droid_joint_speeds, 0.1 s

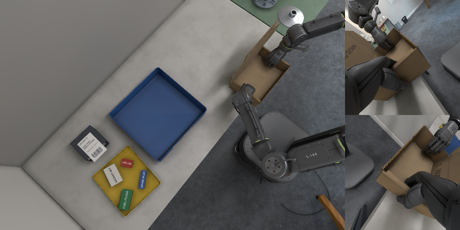R joints 41 35 -71 97 59 -65 -33, 419 -93 863, 2 -30 -95, 5 95 -30, 5, tips 13 32 102, 18 48 103, 3 51 103, -10 51 101, -23 52 91. L joints 22 43 -44 95 80 -61 -66, 422 159 868, 4 -3 -100, -3 100 -3, 18, tips 13 -32 104, 18 -63 104, 4 -63 104, -10 -63 102, -23 -62 92. Torso joints 849. Base. Camera 438 705 1986, 17 -20 -96, -76 -65 1

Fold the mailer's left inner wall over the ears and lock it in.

[0.00, 0.00, 0.00, 0.00, 0.00, 0.00, 0.00, 1.00, 0.000, 0.000, 0.000, 0.000, 0.000, 0.000, 0.000, 0.000, 0.000, 0.000, 0.000, 0.000, 0.000, 0.000, 0.000, 0.00, 0.00, 0.00, 0.00, 0.00, 0.00, 0.00, 0.99, 0.000, 0.000, 0.000, 0.000, 0.012, 0.000, 0.000, 0.012, 0.000, 0.000, 0.011, 0.000, 0.000, 0.000, 0.000, 0.000, 0.000, 0.000, 0.00]
